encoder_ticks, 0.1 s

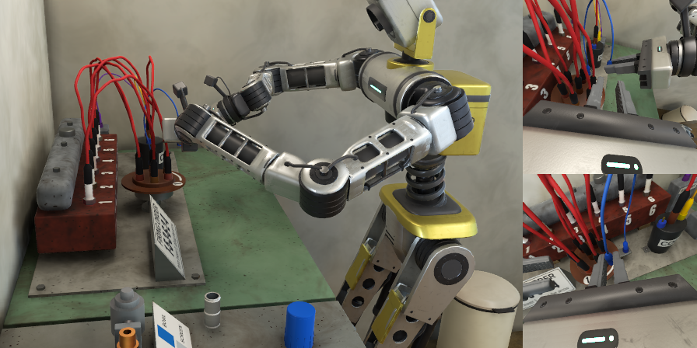R joints 74 36 -81 116 -158 90 83, 544 -130 170, 83 -12 -54, -14 -99 1, 12. L joints 66 24 -57 77 -70 57 -52, 539 -41 204, 7 -91 -40, -100 -7 -1, 23. Torso joints 433. Base. Camera 571 1270 608, -15 -92 -35, -99 14 4
2894,2462,1125,3368,246,3066,2996,12,2794,2321,1397,2928,1255,2693,1460,23,433,0,0,2048

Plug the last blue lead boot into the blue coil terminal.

2902,2460,1149,3328,268,3116,3036,0,2785,2343,1402,2943,1263,2702,1455,23,433,0,0,2048
